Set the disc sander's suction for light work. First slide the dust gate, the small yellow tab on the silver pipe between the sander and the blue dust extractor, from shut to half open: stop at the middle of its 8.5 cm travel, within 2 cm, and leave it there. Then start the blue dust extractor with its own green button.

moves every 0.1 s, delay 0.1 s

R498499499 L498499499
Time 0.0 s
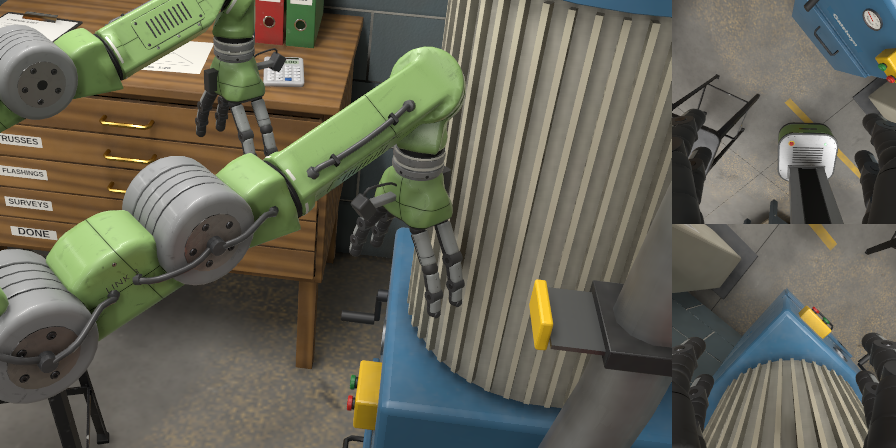C533 R530648459500600500438500579126t518426647i518574647m482574647r482426647e470601412 L468648537500600500562500422126t518574647i518426647m482426647r482574647e408600489

R498495495499498498500t500506500i500494500m500494500r500506500
R497488488498495496500t500512500i500489500m500489500r500511500
R497480481497492493500i500489500m500489500r500511500e490500493
R497473475496489491500t500509499i500489499m500489499r500511499e488500490
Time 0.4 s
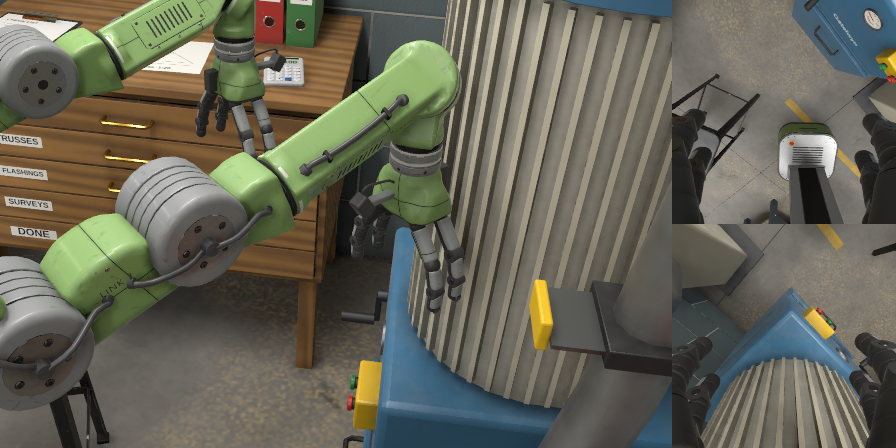C533 R529644456505600498433505574111t518437647i518564647m482564647r482436647e467601410 L468648537500600500562500422126t518574647i518426647m482426647r482574647e408600490

R497468471494487490500t500506500i500489500m500489500r500511500e486496488 Le502500502
R499465469494486490500t500505500i500489500m500489500r500511500e486494488 Le502501502
R501465469494486490500t500506500i500488500m500488500r500512500
R503464468494487490500t500507500i500496500m500496500r500504500
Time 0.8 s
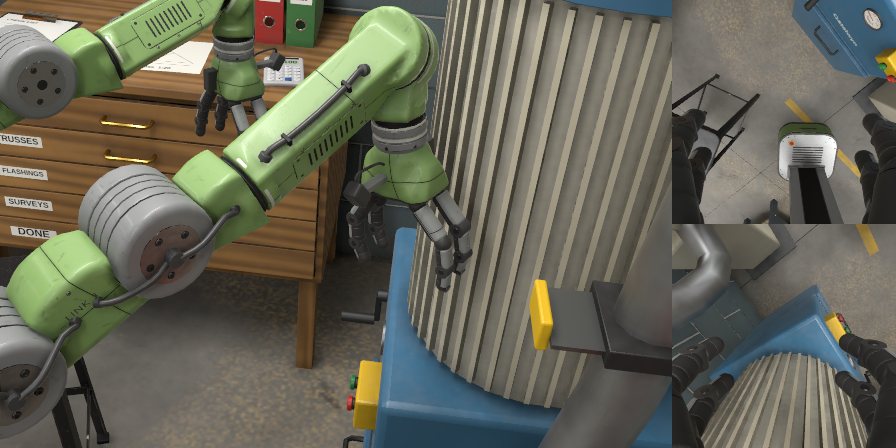C533 R529630444521598493422521559091t518444647i518551647m482551647r482449647e460599404 L468648537500600500562500422126t518574647i518426647m482426647r482574647e408601490

R505464468494487490500t500508500i500496500m500496500r500504500e491494487
R507465467494487490500t500508500i500497500m500497500r500502500e493497488
R509468466494486490500i500484499m500484499r500516499
R512470466494486490500t500498500i500498500m500498500r500502500
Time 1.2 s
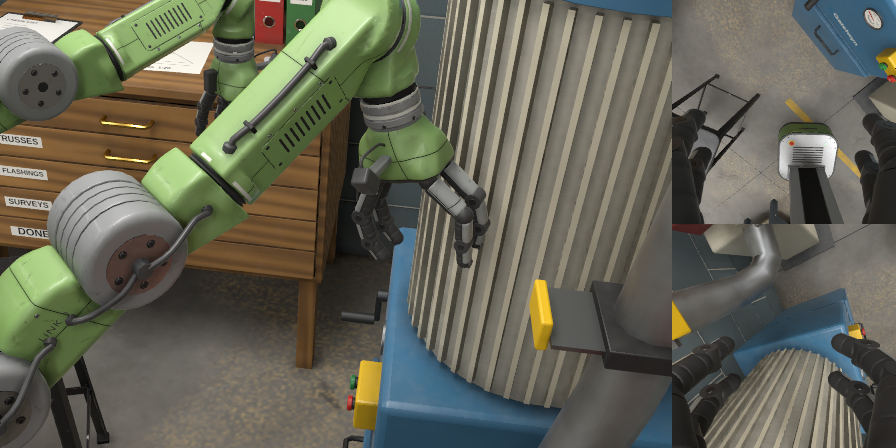C533 R532616430536593491417536541076t518453647i518545647m482545647r482455647e455598397 L468648537500600500562500422126t518574647i518426647m482426647r482574647e408601490

R516475466494487490500t500499500i500499500m500499500r500501500
R520479466494487490500t500501500i500506500m500506500r500494500
R522486468494487491500i500504500m500504500
R523492470495488492500
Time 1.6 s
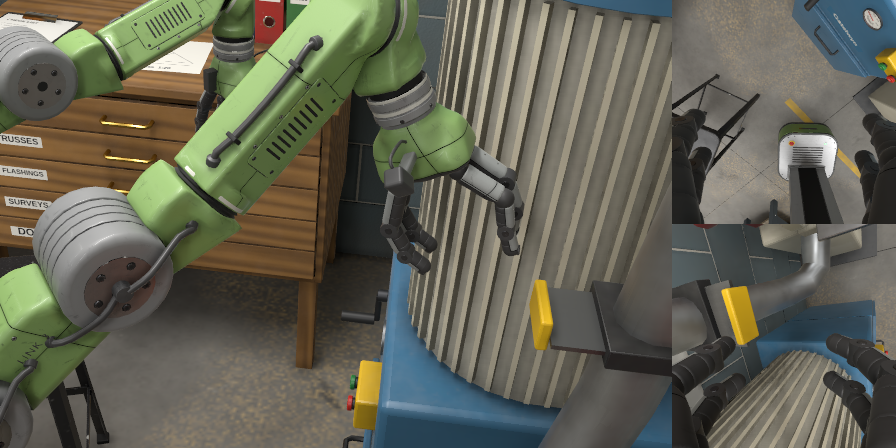C533 R540607416550586491416550521075t518453647i518545647m482545647r482455647e455599391 L468648537500600500562500422126t518574647i518426647m482426647r482574647e409601490

R521497476496490493500
R517499482497493494500
R511500489498496496500
hold
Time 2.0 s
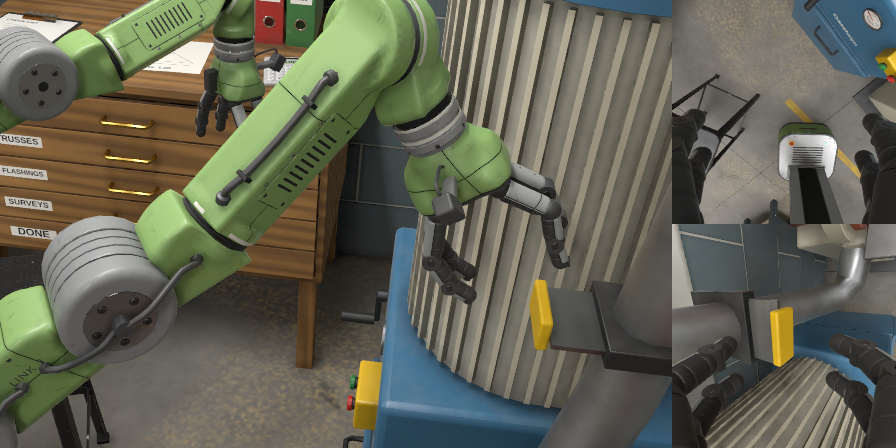C533 R548607408557582493419558509076t518454647i518546647m482546647r482455646e457603387 L468648537500600500562500422126t518574647i518426647m482426647r482574647e409601490

hold
R498500500500500500500
Rr500501500
R503507500t500506500i500494500m500494500r500506500
R510518501501500500500t500512500i500489500m500489500r500512500
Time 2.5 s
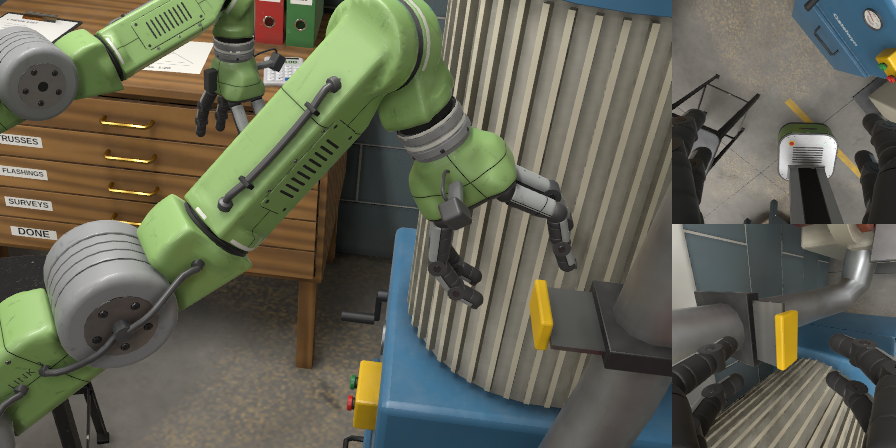C533 R548607408557582493419558509076t518454647i518546647m482546647r482455646e457604387 L468648537500600500562500422126t518574647i518426647m482426647r482574647e409601490

R515525500t500512500i500488500m500488500r500512500
R515524499t500512500i500488500m500488500r500512500
R512518499t500512500i500488500m500488500r500512500
R508512499t500512500i500488500m500488500r500512500
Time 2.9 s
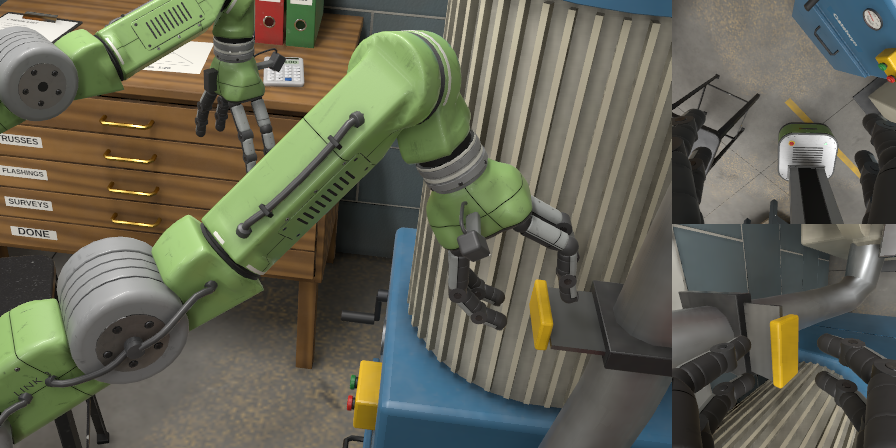C533 R555617408557582494418557509045t518470647i518531647m482531647r482470647e460609387 L468648537500600500562500422126t518574647i518426647m482426647r482574647e409601490

R503506499t500513500i500488500m500488500r500512500
Rt500513500i500487500m500487500r500512500
Rt500505500
Rt500510496i500485495m500485495r500514495e506504504
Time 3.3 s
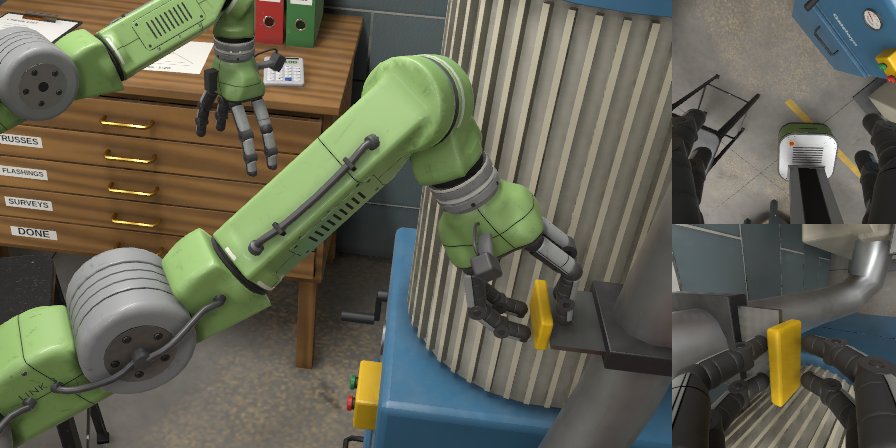C533 R556619408557582494419557509017t518484647i518518647m482518647r482483647e461610387 L468648537500600500562500422126t518574647i518426647m482426647r482574647e408601490

R496499500t500521490i500470485m500470485r500529485
R492498500t500532481i500458472m500459472r500541472
R486498501t500532480i500459472m500459472r500542471
R480497501t500533480r500542470
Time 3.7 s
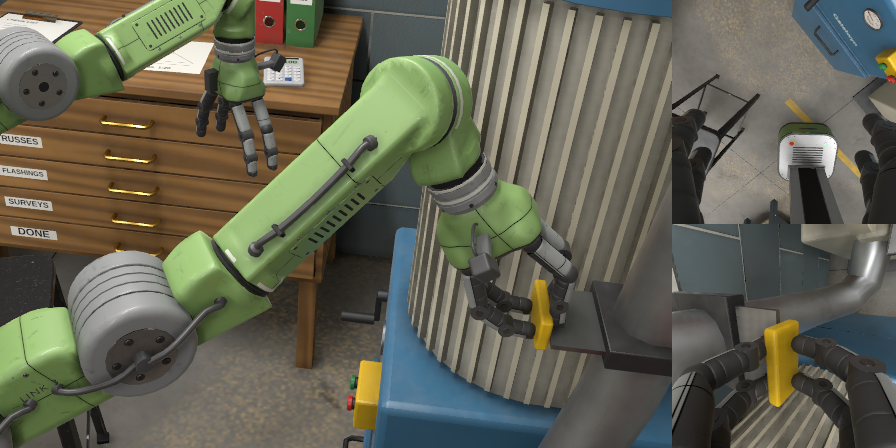C533 R556620408556582494418557509012t518485646i518514645m482513645r482485646e460611387 L469648537500600500562500422126t518574647i518426647m482426647r482574647e408601490

R476497501m500461474
R475497501t500532481
R478498501 L496499499
R482498501
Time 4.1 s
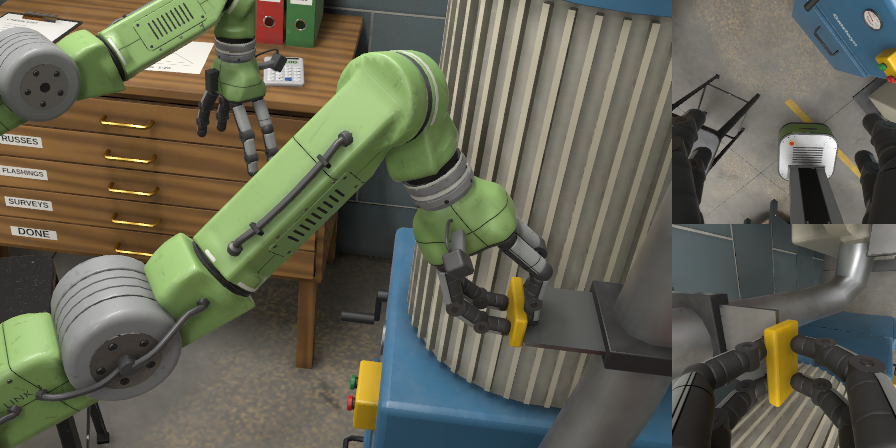C533 R548620409555583495417555509012t518486646i518513645m482513645r482486646e455613386 L468648537500600500562500422126t518574647i518426647m482426647r482574647e408601490

R487498501
hold
hold
Rt500531481i500462475m500463476r500541472 L498501498500500499500
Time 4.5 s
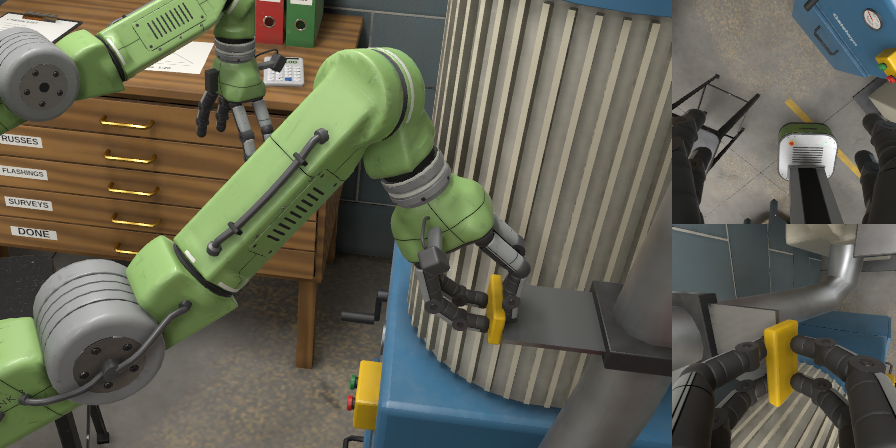C533 R545620410555583495417555509012t518486646i518513645m482513645r482486646e453613386 L469648537500600500562500422126t518574647i518426647m482426647r482574647e408601490

Rt500516493i500480491m500480491r500522490e504512504 L500510494502501497500e501501501
Rt500499500i500500501m500500501r500500501 L503522488504502494500
R496498500i500501500m500501500r500499500 L506536482507502490500
Rt500499500i500502500m500502500r500499500 L509544478508502488500
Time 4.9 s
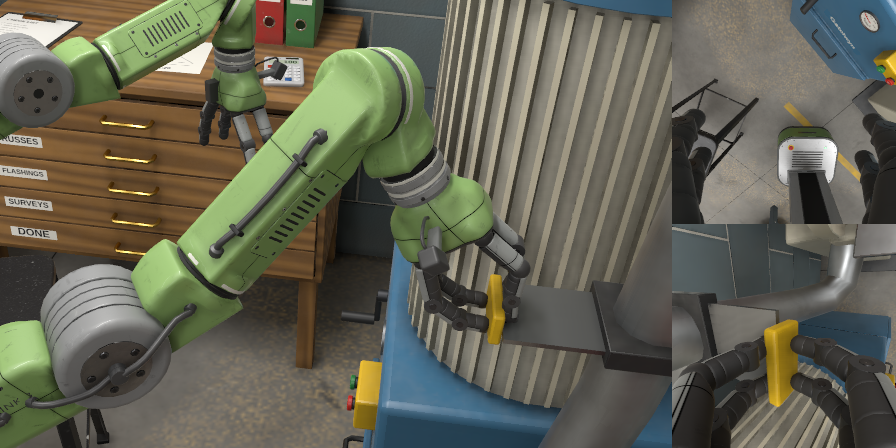C533 R545619410555583494417556509014t518484646i518514646m482513645r482484647e455615387 L470654534506600503561499421126t518574647i518426647m482426647r482574647e405610484

Rt500499500i500503500m500503500r500499499 L511548475508502488500
R496497500t500498499i500504500m500504500r500498499 L512548475508503488500
R494493500500500498500t500491499i500510500m500510500r500491499 L513549475508503488500
R490487501499500497500t500484499i500515501m500515501r500484499 L512549476508502488500
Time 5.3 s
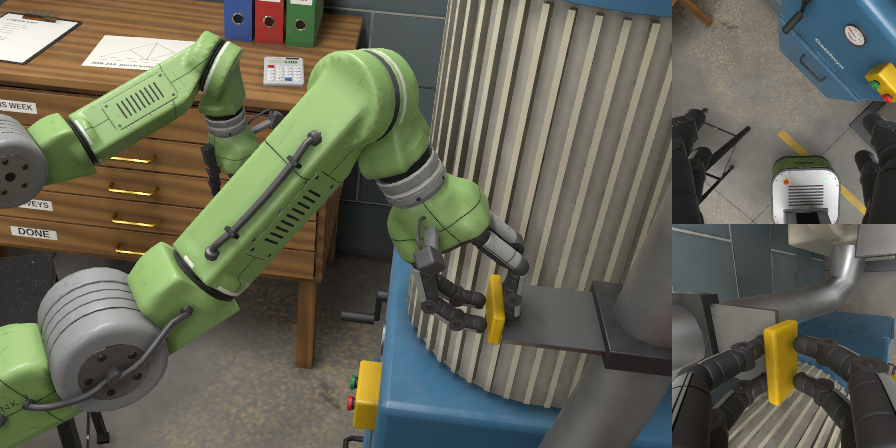C533 R544619409557582494418557509021t518480647i518517646m482516645r482481647e454616387 L476674524523596514558498418126t518574647i518426647m482426647r482574647e397633473

R485481501499500495500t500478499i500519501m500520501r500477499 L512549476509502488500
R482478501500500494500t500486500i500516501m500516501r500483500 L512549476509502488500
R478480501500500493500t500494500r500492500 L513549476508502488500
R476484501499500493500m500505500r500499501 L513550476508502488500
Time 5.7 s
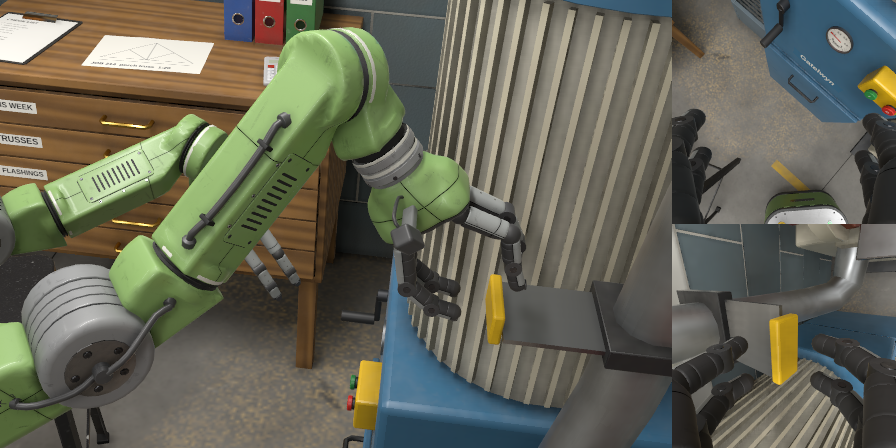C533 R539611410563578494423563509060t518460646i518536647m482536646r482460646e449616387 L482694514539589524555498417126t518574647i518426647m482426647r482574647e388649463

R474490502499500494500t500501501e490503501 L514550477509502488500e484534481
R473496502499500494500e496529510 L514549477509502488500e491521489
R474502502500500494500r500501500 L513545479508502489500
R476507502500500495500 L511542480507502491500
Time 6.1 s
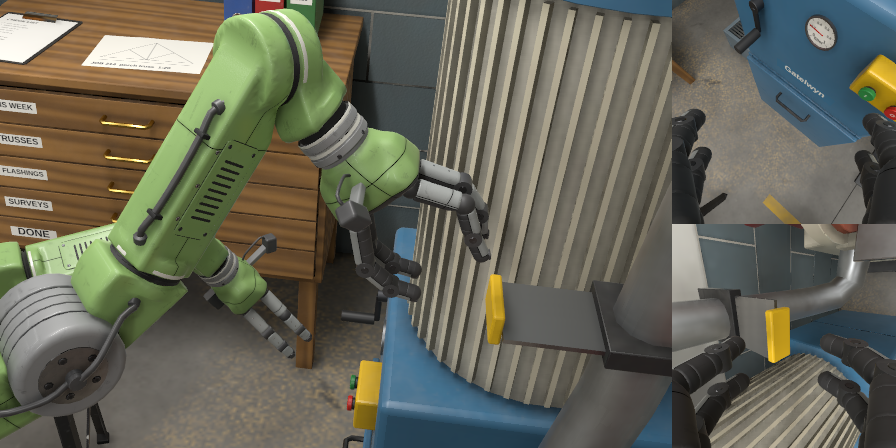C533 R528608411570571493429570508062t518460647i518538647m482539646r482460647e444625389 L488714505553579532553499415126t518574647i518426647m482426647r482574647e383658456

R481506501 L509531485506502493500
R486505500499500499500 L507521489505501494500
Re500509503 L504511494e501509498
R497501500 L501505498
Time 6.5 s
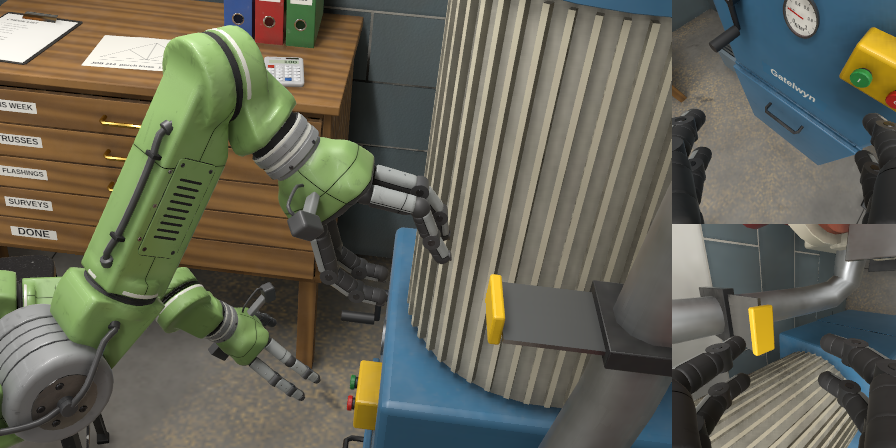C533 R522610412573568492432573507062t518461647i518538647m482539646r482461647e440629388 L491726499561571536551500414126t518574647i518426647m482426647r482574647e382661454

L500500500
R499500500500500500500
hold
hold
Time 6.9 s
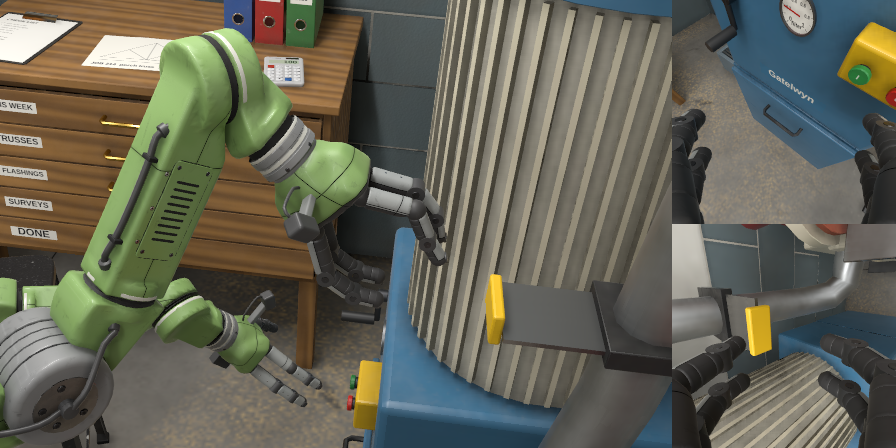C533 R522610412573568492432573507062t518461647i518538647m482539646r482461647e440629388 L492727499561570536551500414126t518574647i518426647m482426647r482574647e382662454

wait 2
R498499500 L499499500
hold
L498499500
L498499500
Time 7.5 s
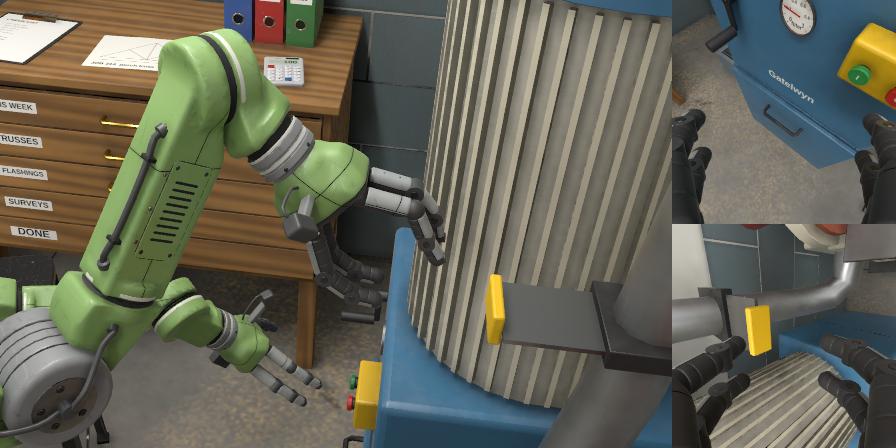C533 R522610412573568492432573507062t518461647i518538647m482539646r482461647e440629388 L492726499561570536551500414126t518574647i518426647m482426647r482574647e382662454

hold
hold
L507504509
L515509517
L522509517
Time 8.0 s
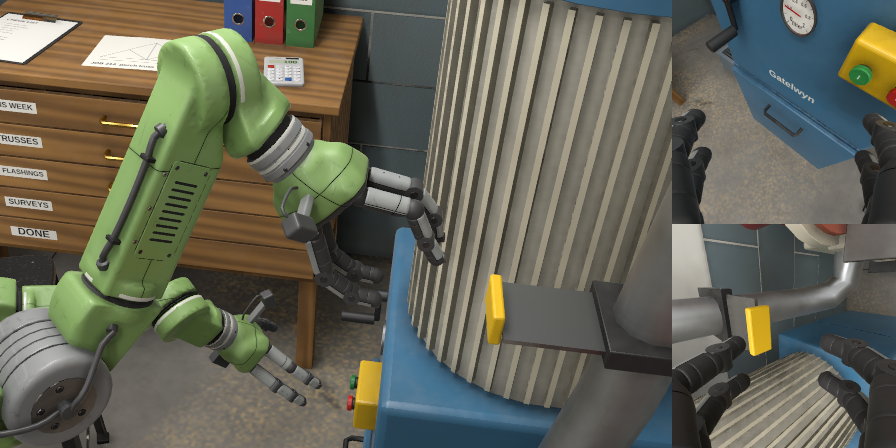C533 R521610412573568492432573507062t518461647i518538647m482539646r482461647e440629388 L495728502561570536551500414126t518574647i518426647m482426647r482574647e387660456

L523507511
L520502505
L514499500
L509498498
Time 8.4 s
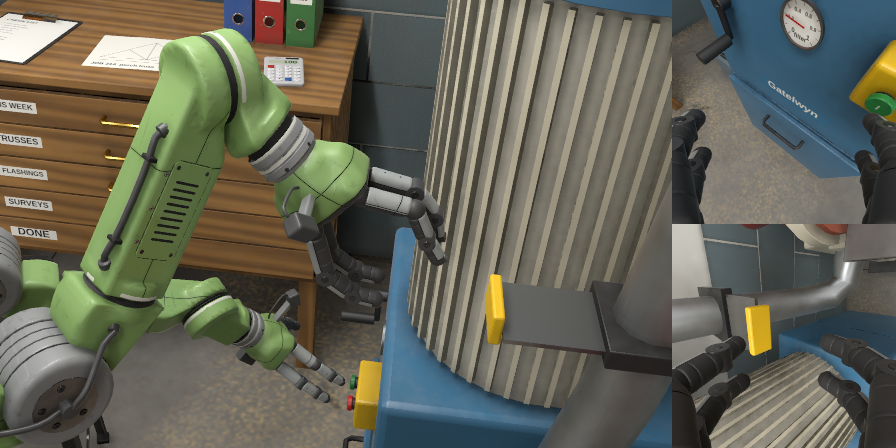C533 R522610412573568492432573507062t518461647i518538647m482539646r482461647e440629388 L503731505561570536551500414126t518574647i518426647m482426647r482574647e398654460

L508498498
R498499500 L505498499
Lt501503499
Lt502505498
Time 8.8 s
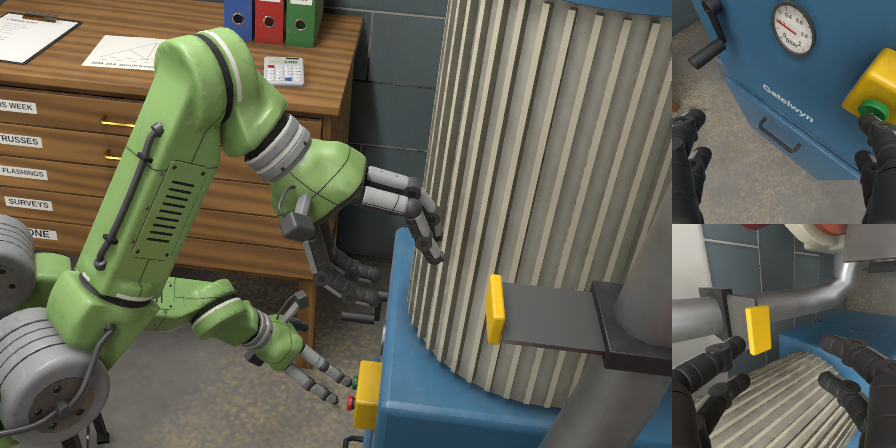C533 R521610412573568492432573507062t518461647i518538647m482539646r482461647e440629389 L505730504561570536550500414126t517571648i518426647m482426647r482574647e400652460

hold
Lt502506498
R500500499 Lt502507498
L497497500t503507498
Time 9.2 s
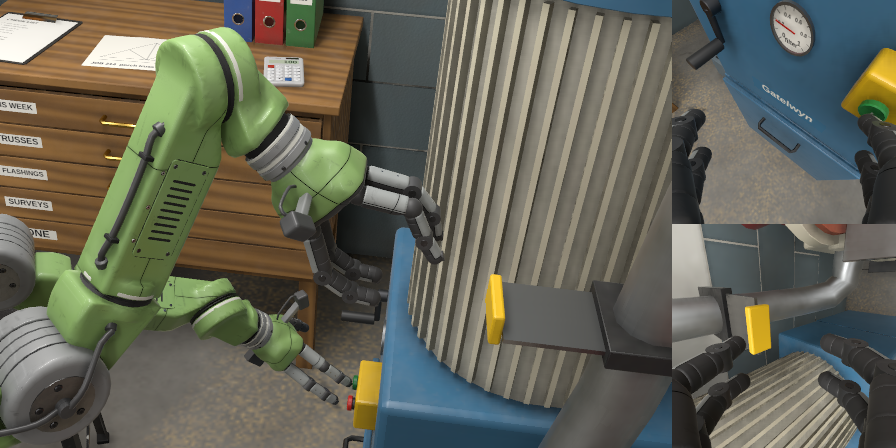C533 R521610412573568492432573507062t518461647i518538647m482539646r482461647e440629389 L505731504562570535550499413126t517570648i518426647m482426647r482574647e400653460

L488496501t503508497
L476493499t503507497
L466489496t501504498
L460485493t499498501
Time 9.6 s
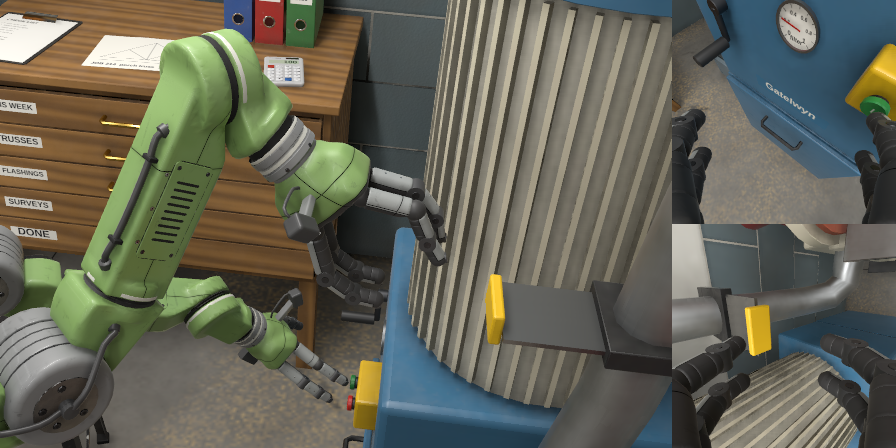C533 R522611412572569492432573507062t518461647i518538647m482539646r482461647e440629388 L499729504561571536551500414126t520578645i518426647m482426647r482574647e389659457

R496498499 L460480492t498496502
L466481492
L475484493t499498501
L485490496
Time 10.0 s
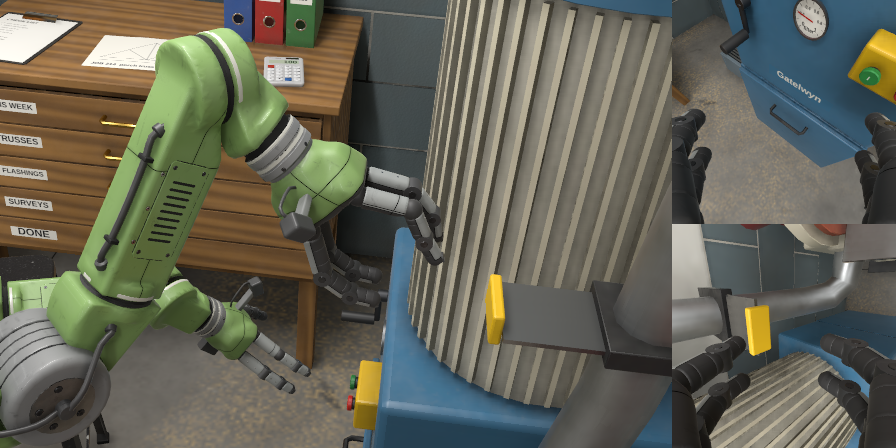C533 R521610412573568492432573507062t518461647i518538647m482539646r482461647e440629388 L483721501561570536551500414126t519575647i518426647m482426647r482574647e373664452

L493495498
hold
hold
hold
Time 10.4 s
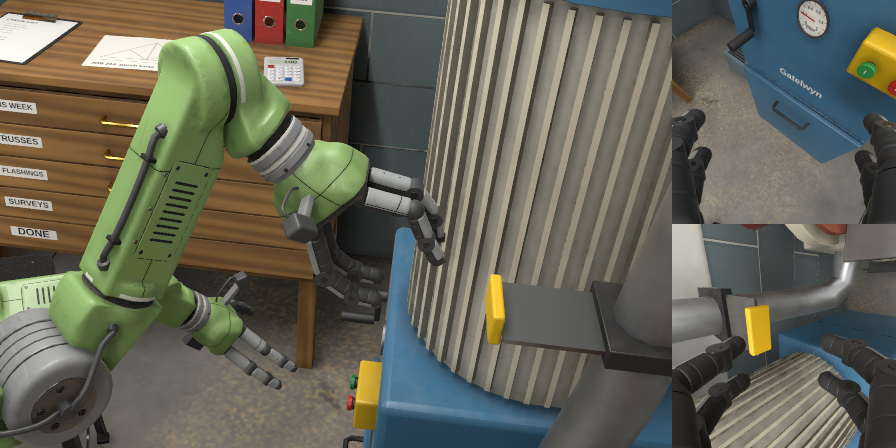C533 R522610412573568492432573507062t518461647i518538647m482539646r482461647e440629388 L482720501561570536551500414126t518575647i518426647m482426647r482574647e372664452

hold
hold
R499499500
hold
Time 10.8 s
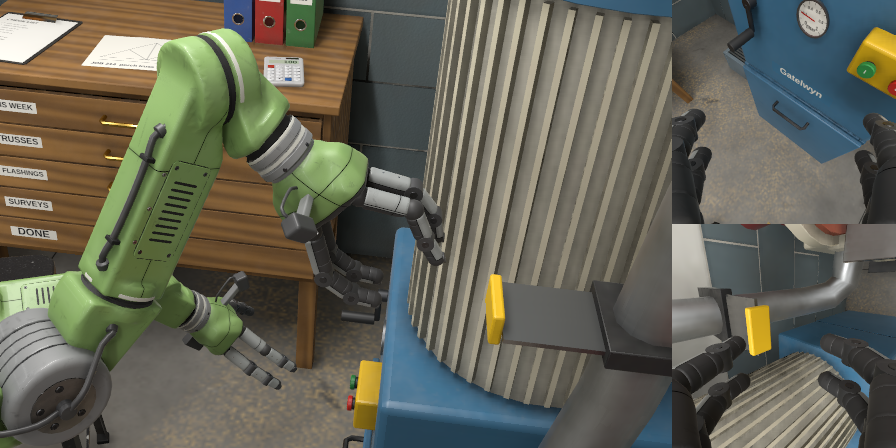C533 R522610412573568492432573507062t518461647i518538647m482539646r482461647e440629388 L481720501561570536551500414126t518575647i518426647m482426647r482574647e371664452

hold
hold
hold
hold
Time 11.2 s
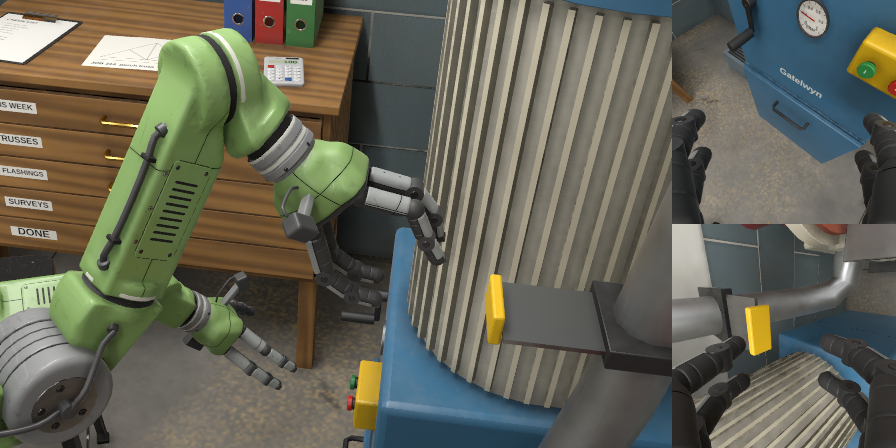C533 R522610412573568492432573507062t518461647i518538647m482539646r482461647e440629389 L481720501561570536551500414126t518575647i518426647m482426647r482574647e372664452

hold
hold
hold
hold
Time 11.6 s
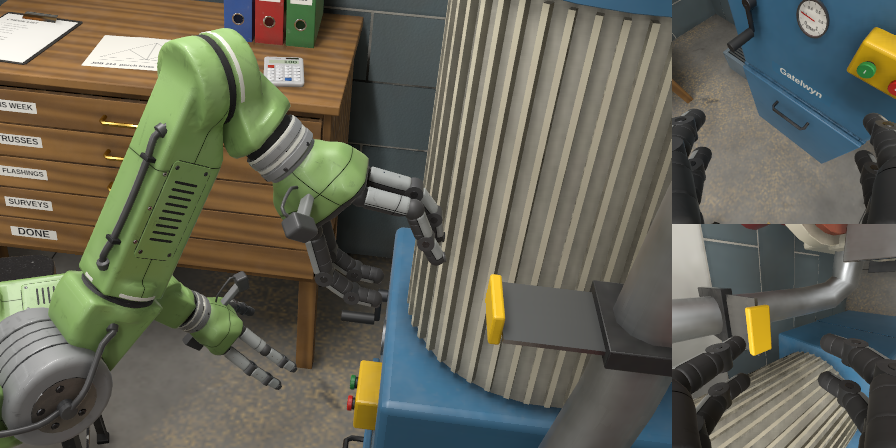C533 R522610412573568492432573507062t518461647i518538647m482539646r482461647e440629389 L481720501561570536551500414126t518575647i518426647m482426647r482574647e372664452

hold
hold
hold
hold
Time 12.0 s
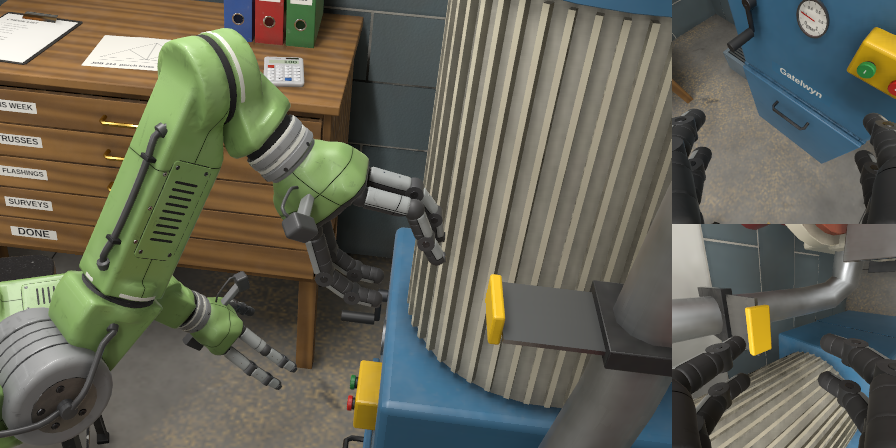C533 R522610412573568492432573507062t518461647i518538647m482539646r482461647e440629389 L481720501561570536551500414126t518575647i518426647m482426647r482574647e372664452

hold
hold
hold
hold
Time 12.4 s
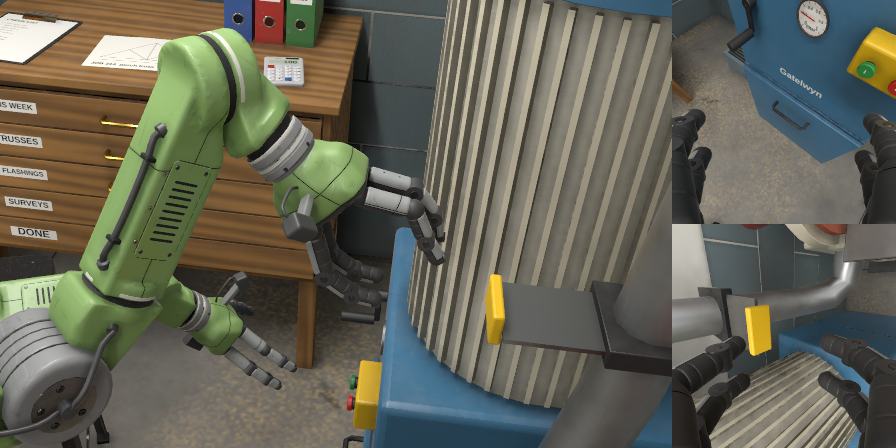C533 R522610412573568492432573507062t518461647i518538647m482539646r482461647e440629389 L481720501561570536551500414126t518575647i518426647m482426647r482574647e372664452

hold
hold
hold
hold
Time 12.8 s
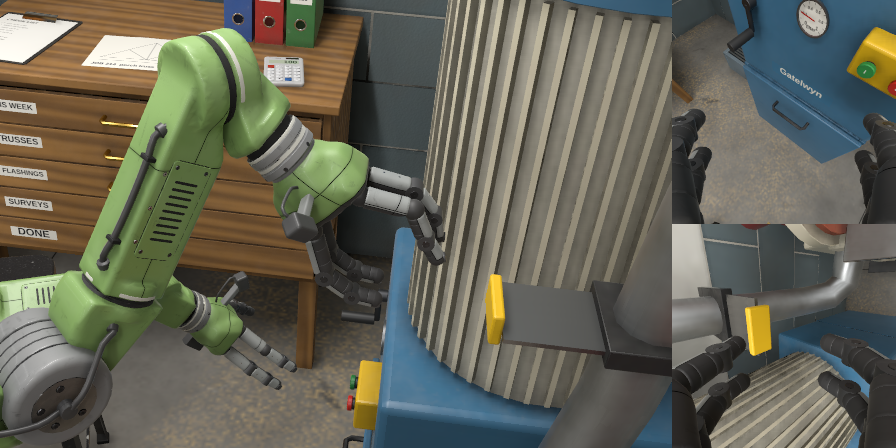C533 R522610412573568492432573507062t518461647i518538647m482539646r482461647e440629389 L481720501561570536551500414126t518575647i518426647m482426647r482574647e372664452

hold
hold
hold
hold
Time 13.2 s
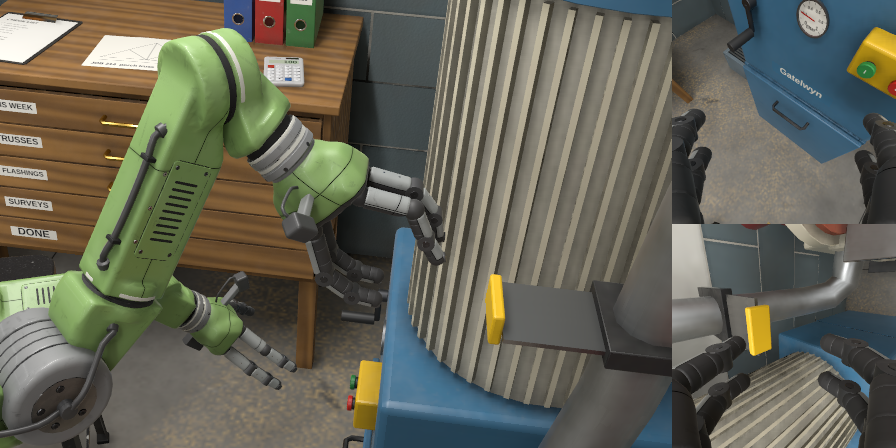C533 R522610412573568492432573507062t518461647i518538647m482539646r482461647e440629389 L481720501561570536551500414126t518575647i518426647m482426647r482574647e372664452

hold
hold
hold
hold
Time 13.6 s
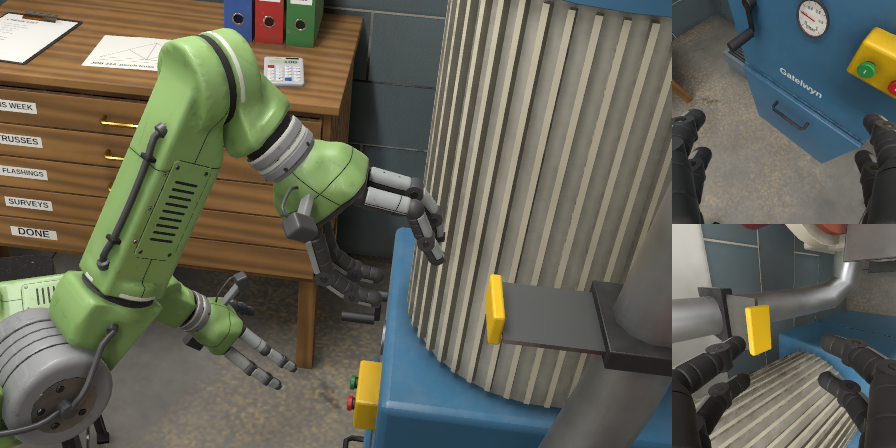C533 R522610412573568492432573507062t518461647i518538647m482539646r482461647e440629389 L481720501561570536551500414126t518575647i518426647m482426647r482574647e372664452

hold
hold
hold
hold
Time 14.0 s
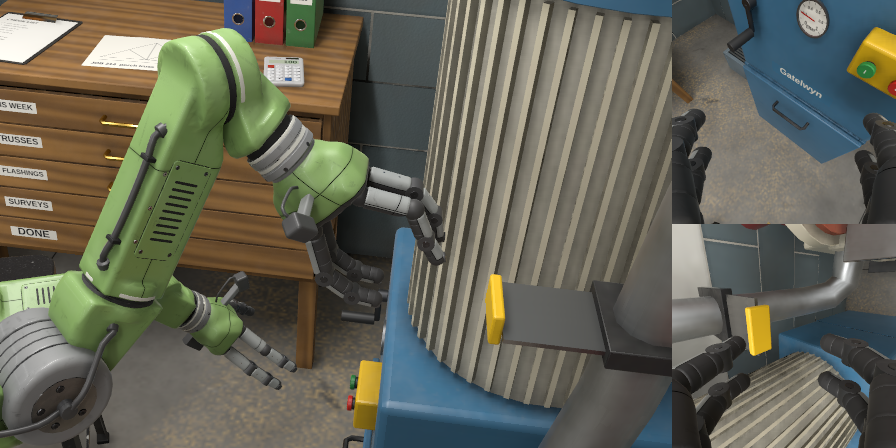C533 R522610412573568492432573507062t518461647i518538647m482539646r482461647e440629389 L481720501561570536551500414126t518575647i518426647m482426647r482574647e372664452

hold
hold
hold
hold
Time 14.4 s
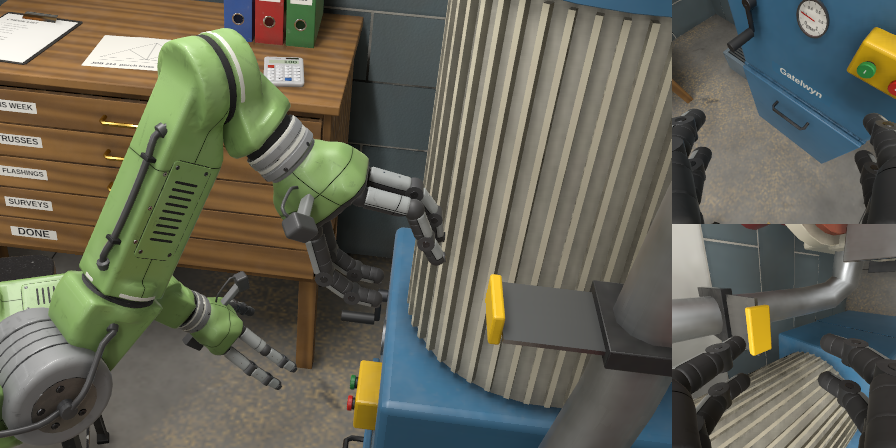C533 R522610412573568492432573507062t518461647i518538647m482539646r482461647e440629389 L481720501561570536551500414126t518575647i518426647m482426647r482574647e372664452

done
